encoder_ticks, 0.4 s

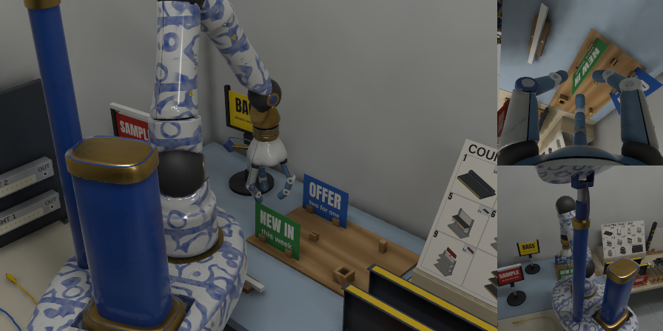R joints -20 18 -41 140 24 28 -14, 339 -88 170, 0 -1 -100, 90 -43 0, 44, tips 0 -30 147, 26 15 147, -26 15 146. Torso joints 585. Base. Camera -1015 -550 1071, 81 30 -50, 33 -94 -4
1815,2251,1585,3639,2319,2371,1885,44,0,-30,147,26,15,147,-26,15,146,585,0,0,2048

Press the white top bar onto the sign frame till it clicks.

1933,2286,1648,3699,2435,2287,1717,43,0,-30,147,26,15,147,-26,15,146,585,0,0,2048
